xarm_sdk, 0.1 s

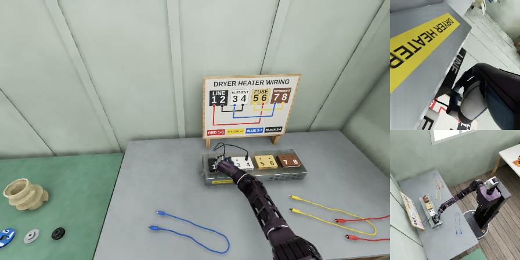R 625 -157 927, 100 -7 -4, 7 100 7, 1, tips 13 29 90, 16 48 92, 5 37 53, -9 36 47, -18 35 43. Base. Head -3 42. Camera 131 -6 1539, 74 -4 -67, -5 -100 0
arm.set_servo_cartesian([625.0, -157.4, 927.3, 122.1, 85.3, 118.2])
arm.set_gripper_position(13)
arm.move_thumb(13.1, 28.6, 90.4)
arm.move_index(15.6, 47.5, 92.3)
arm.move_middle(5.2, 37.4, 52.9)
arm.move_ring(-8.8, 35.7, 47.0)
arm.move_little(-18.2, 35.2, 42.9)
base.move(0.0, 0.0, 0.0)
head.move(-3.2, 42.1)

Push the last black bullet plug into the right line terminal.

arm.set_servo_cartesian([624.5, -158.4, 921.7, 127.9, 85.3, 123.9])
arm.set_gripper_position(0)
arm.move_thumb(17.8, 43.7, 82.4)
arm.move_index(18.5, 32.6, 82.1)
arm.move_middle(5.2, 37.0, 53.2)
arm.move_ring(-8.9, 35.8, 46.7)
arm.move_little(-17.8, 34.8, 42.9)
